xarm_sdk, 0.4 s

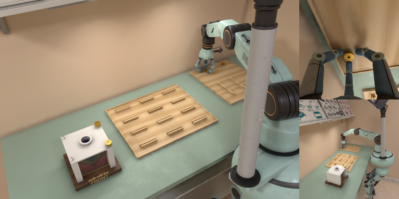R 632 -242 24, 0 0 -100, -72 69 -1, 37, tips 0 -26 146, 23 13 147, -23 13 146. Base. Camera -383 685 876, 69 -37 -62, -49 -87 -4
arm.set_servo_cartesian([632.4, -242.2, 24.4, -179.7, -0.1, -133.6])
arm.set_gripper_position(221)
arm.move_thumb(0.0, -26.4, 146.4)
arm.move_index(23.2, 13.3, 146.8)
arm.move_middle(-22.9, 13.0, 146.4)
base.move(0.0, 0.0, 0.0)

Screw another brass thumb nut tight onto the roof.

arm.set_servo_cartesian([632.5, -242.1, 24.7, -179.7, 0.0, -133.6])
arm.set_gripper_position(158)
arm.move_thumb(0.0, -21.4, 146.4)
arm.move_index(18.2, 10.3, 146.8)
arm.move_middle(-18.9, 11.0, 146.4)
